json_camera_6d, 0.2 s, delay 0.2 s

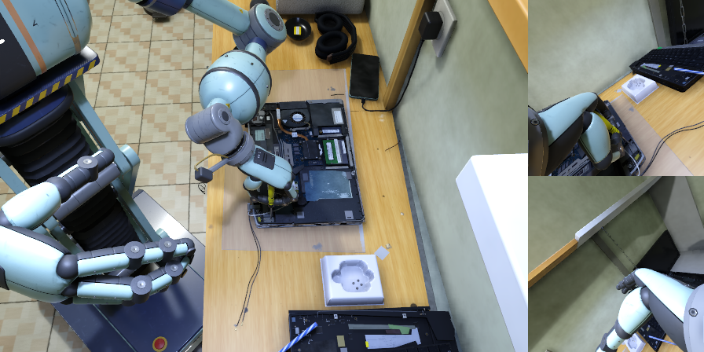R -108 24 368, 68 -37 63, 67 67 -33, 96, tips 15 -12 123, 21 106 124, 4 106 125, -13 107 122. L 17 54 848, 3 62 78, -99 -8 10, 1, tips 18 -34 106, 19 -56 108, 6 -45 63, -10 -43 56. Camera 814, 1 -55 -84
{"right": {"position": [-0.108, 0.024, 0.368], "rotation": [0.298, -0.649, -0.700, 0.666, 0.667, -0.334], "gripper": 0.096, "thumb": [0.015, -0.012, 0.123], "index": [0.021, 0.106, 0.124], "middle": [0.004, 0.106, 0.125], "ring": [-0.013, 0.107, 0.122]}, "left": {"position": [0.017, 0.054, 0.848], "rotation": [-0.127, 0.780, -0.612, -0.991, -0.079, 0.104], "gripper": 0.001, "thumb": [0.018, -0.034, 0.106], "index": [0.019, -0.056, 0.108], "middle": [0.006, -0.045, 0.063], "ring": [-0.010, -0.043, 0.056]}}

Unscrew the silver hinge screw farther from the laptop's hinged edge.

{"right": {"position": [-0.107, 0.023, 0.369], "rotation": [0.298, -0.650, -0.699, 0.666, 0.666, -0.335], "gripper": 0.096, "thumb": [0.015, -0.012, 0.123], "index": [0.021, 0.106, 0.124], "middle": [0.004, 0.106, 0.125], "ring": [-0.013, 0.107, 0.122]}, "left": {"position": [0.015, 0.049, 0.854], "rotation": [-0.131, 0.718, -0.683, -0.987, -0.033, 0.154], "gripper": 0.000, "thumb": [0.017, -0.034, 0.106], "index": [0.019, -0.056, 0.108], "middle": [0.006, -0.045, 0.063], "ring": [-0.010, -0.043, 0.056]}}
